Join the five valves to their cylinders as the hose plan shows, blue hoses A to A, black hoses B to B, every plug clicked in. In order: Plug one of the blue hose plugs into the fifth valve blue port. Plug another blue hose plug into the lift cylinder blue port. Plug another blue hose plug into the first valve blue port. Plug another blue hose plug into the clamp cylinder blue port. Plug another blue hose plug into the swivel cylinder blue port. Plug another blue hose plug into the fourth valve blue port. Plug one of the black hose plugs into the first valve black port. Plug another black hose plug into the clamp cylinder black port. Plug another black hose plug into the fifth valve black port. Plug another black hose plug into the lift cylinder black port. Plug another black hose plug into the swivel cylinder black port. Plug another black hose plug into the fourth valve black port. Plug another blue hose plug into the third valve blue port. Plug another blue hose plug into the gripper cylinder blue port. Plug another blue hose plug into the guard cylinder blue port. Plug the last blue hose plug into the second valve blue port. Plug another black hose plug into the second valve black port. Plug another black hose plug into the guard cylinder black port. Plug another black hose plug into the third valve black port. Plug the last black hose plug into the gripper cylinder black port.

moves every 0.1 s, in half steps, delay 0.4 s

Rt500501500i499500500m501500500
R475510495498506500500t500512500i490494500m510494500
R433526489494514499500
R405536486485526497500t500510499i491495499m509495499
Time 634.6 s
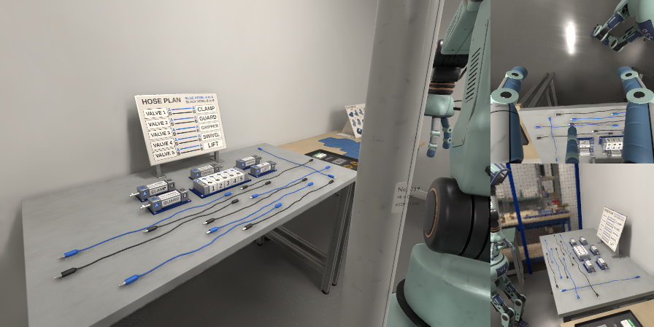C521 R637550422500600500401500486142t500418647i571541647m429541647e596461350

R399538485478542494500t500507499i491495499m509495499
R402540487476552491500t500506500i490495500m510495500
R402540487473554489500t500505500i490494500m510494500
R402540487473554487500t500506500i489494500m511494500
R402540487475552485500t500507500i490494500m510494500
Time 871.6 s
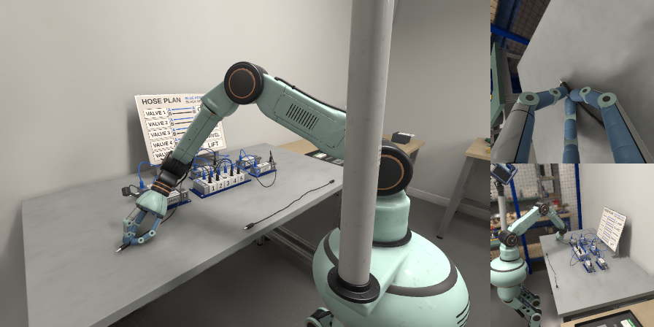C521 R424617387464569438535572560006t500482646i508501642m493500643e503509411

R498400498530500478500
R501402506532500477500
R505408515532500477500
R511422536530502478500
R516438560530502478500
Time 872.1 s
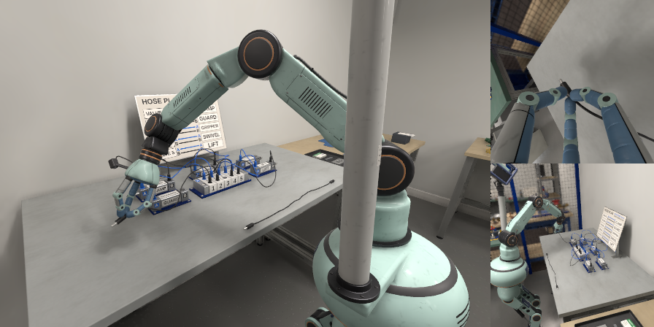C521 R424592387474584452543555572006t500482646i508500642m493500643e512492403

R521462575530500478500i489498494m510498495
R525482585532500475500i488497492m512497494
R526496589532500475500i487496492m512496493
R526500591532502477500i486496491m513496492
R528502590532502477500i485497491
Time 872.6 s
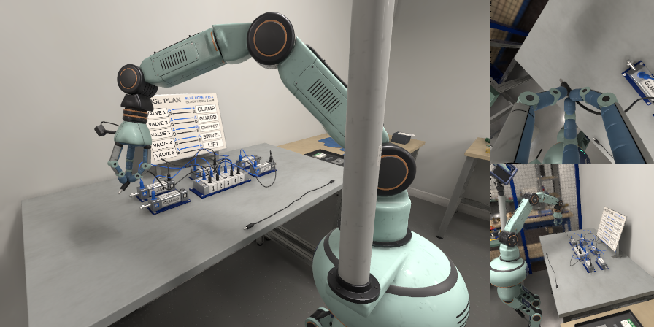C521 R427570396491597478552523582006t500482646i508500642m493500643e515487398

R528504590532500477500i485497490m514497492
R526504589532500477500
R526508591533500479500
R525522587533500479500
R526538578532500477500
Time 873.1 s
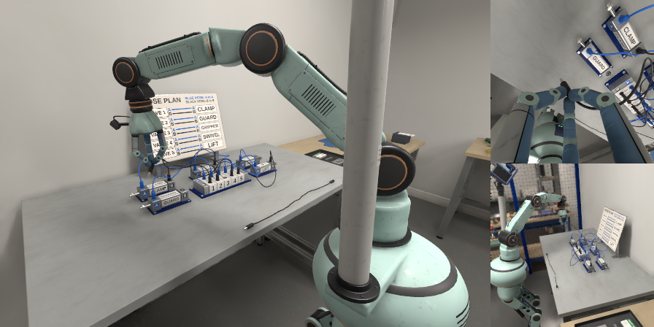C521 R434567420511599507554488583005t500482646i507498641m494498642e511492400

R519564564530500478500
R513586544527500482500
R507600523518500488500
R504600507511500492500
R502564502
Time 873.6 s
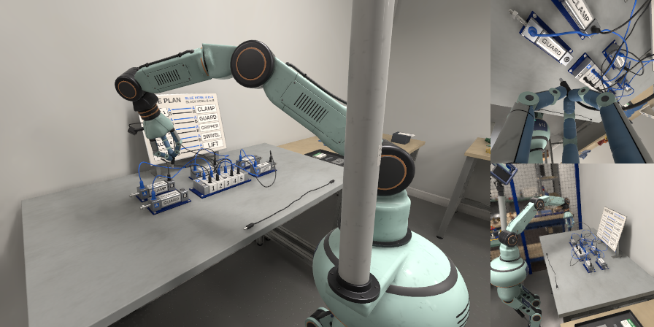C521 R442571444530589534549455575005t500481646i507498641m494498642e506500404

R500522500
hold
hold
hold
hold
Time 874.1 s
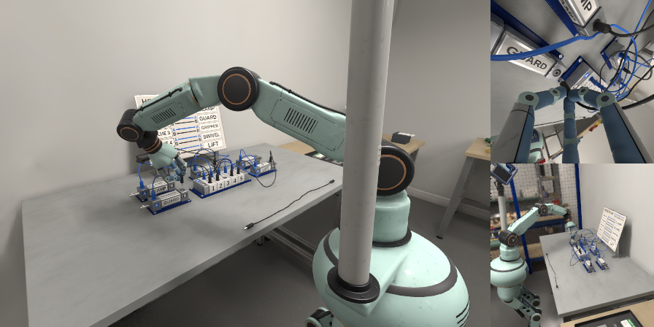C521 R443592451539580546544440567005t500481647i507498641m494498642e499513405

hold
hold
hold
R496508501495498505500
R494514501492496510500
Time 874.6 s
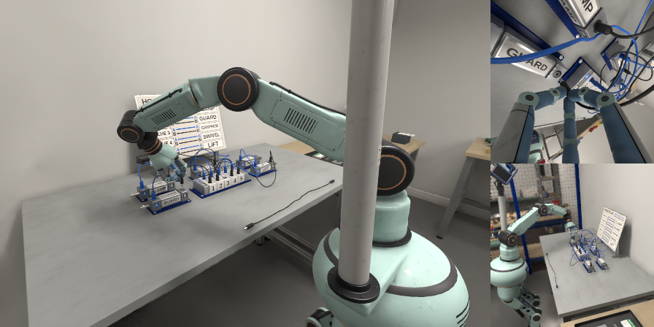C521 R443593451538580546544440567005t500481647i507498641m494498642e499513405

R500516502
R509516502
R506518501500500502500
R502518500
R498520498
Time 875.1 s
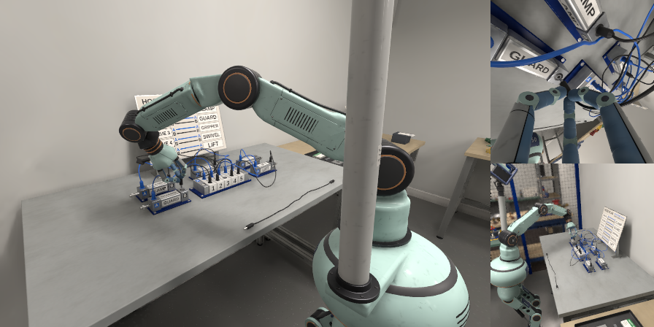C521 R443594451535583544545444569005t500481647i507498641m494498642e500511405

R498526498
R497526496
R499530496
R497528496
hold
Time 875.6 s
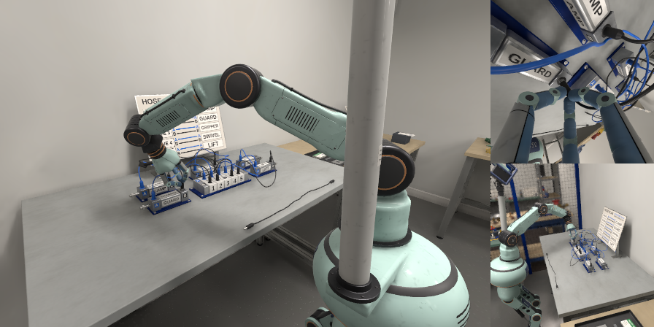C521 R444598451534583544546445569005t500482646i507498641m494498642e500511406

hold
R500518500
R503508504
R503500505
R503494505
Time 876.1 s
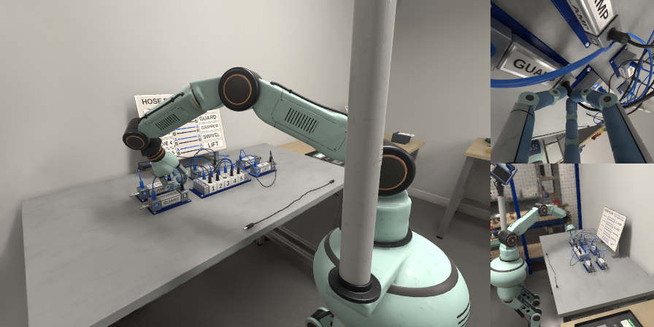C521 R443600450533583545546444569005t500482646i507502642m494502643e499513405

R501492504
R500494502m513498493
Rt500502499i484498490m514498492
hold
Ri484497489m515498491
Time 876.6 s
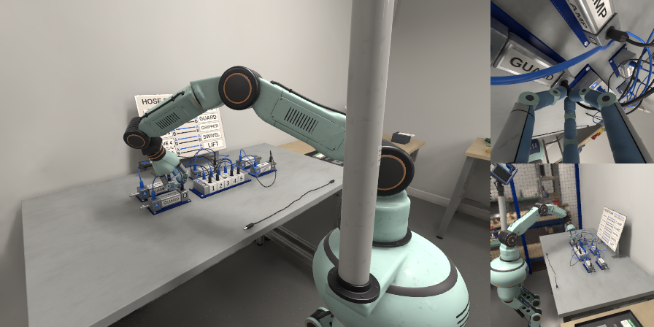C521 R444599451534583544546445570005t500482646i507498641m494498642e500512406

Rm515497491
hold
hold
Rt500501500i496503499m504503498
R497492496i512515507m485513505
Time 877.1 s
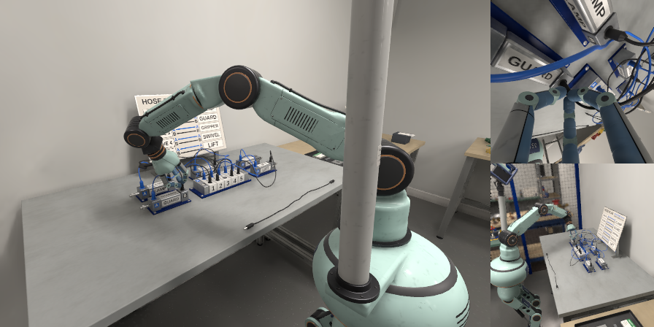C521 R444599451534583544546445570005t500481647i506497641m495497642e500512406

R486460482i514517508m483515506
R480422471498500500500i515517507m484517505
R494408471493502505500i505506502m497505501
R516412478488502513500i498498499m503499500
R553436479482502520500i496495498m505496499
R584464473474504525500
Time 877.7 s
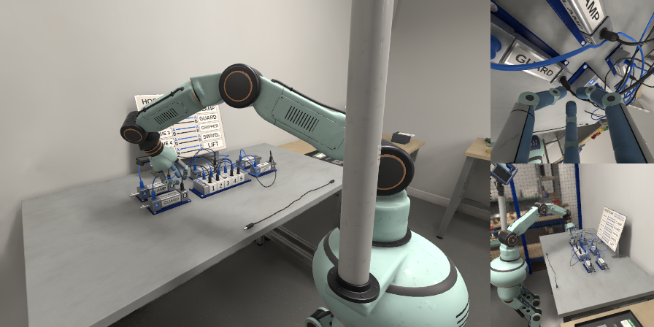C521 R442593449533583544546445570022t500482647i516510647m483509647e500511405

R599482466469506531500
R601494464467506531500i499499500
R601498466467506529500
R602500468467508529500
R600500468467508529500
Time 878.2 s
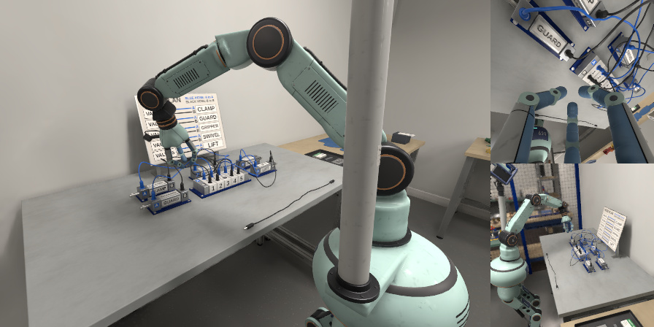C521 R454576441519594529555465576022t500482647i517510647m484510647e516488404

R602500468467506529500
R602500468467504529500
R602502468467504527500
R600504468467506527500
R598512468465506527500
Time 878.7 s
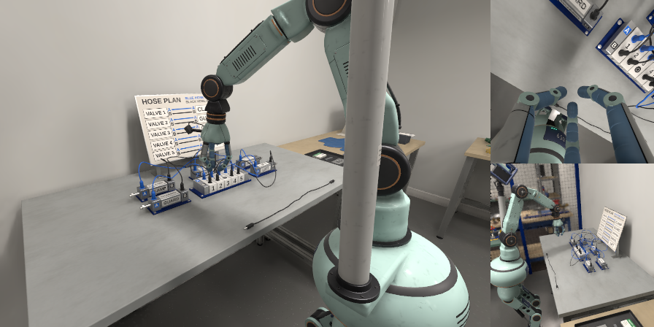C521 R480576431492600500564505577021t500482647i516509647m484510647e548466402

R590532472464504525500
R577556477466504525500
R550580486468504525500
R527598495470502524500
R512606500479500516500
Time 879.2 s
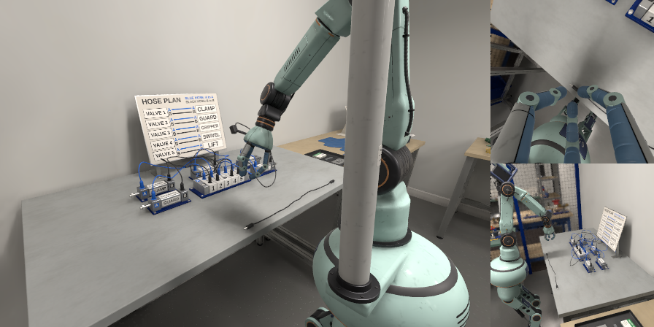C521 R505577422468591474562541567021t500482647i516509647m484510647e569459395

R506600501488500511500
R502562500
R502522498
hold
hold
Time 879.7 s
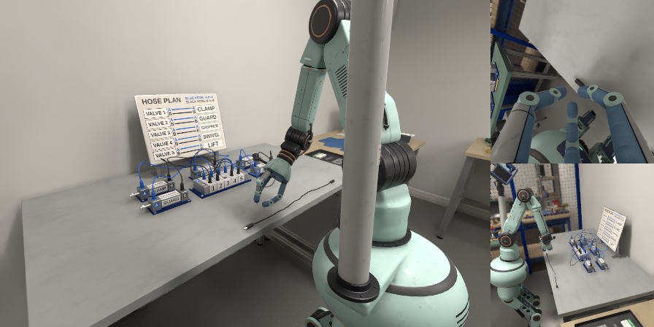C521 R516601418448570451551571548021t500482647i516509647m484510647e558471423

hold
hold
hold
R487524486
R476550474
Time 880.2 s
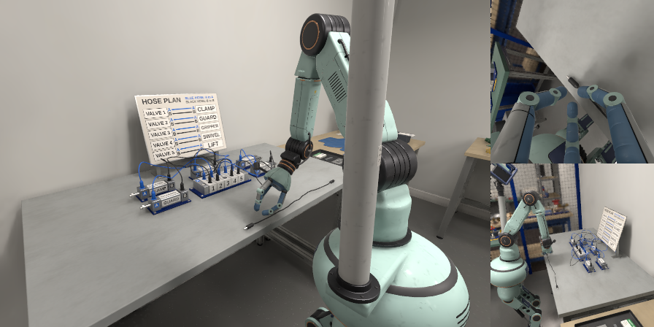C521 R517606417447569451550572548021t500482647i516509647m484510647e554478432

R477554476
R485540487
R495524493
R500512498
R498508498
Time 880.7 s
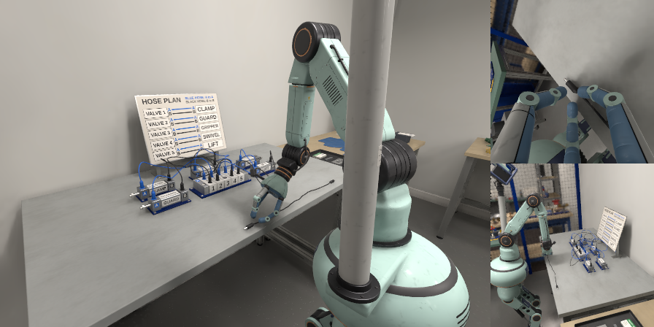C521 R514613414448569450550572548021t500482647i516509647m484510647e550482435

Ri501506502m497507503
Ri502507502m497508504
Ri502508503m496509504
Ri489499499m512498498
Ri481495489m519495489
Ri483495489
Ri490499494m510498493
Ri490500496
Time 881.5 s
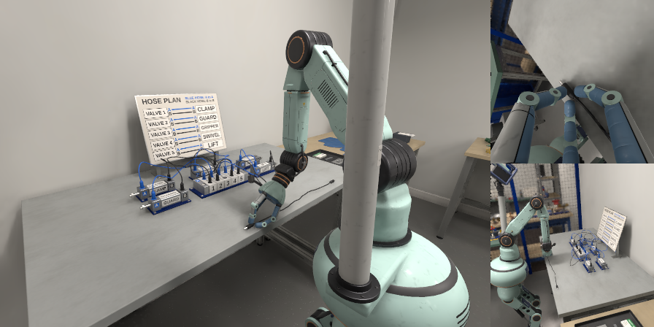C521 R513616413448569451550572548016t500482647i515504645m486503645e546486439

Rm510499495
Rt500501500m510498494
Ri490500496
Rt500502499
Rm510497494
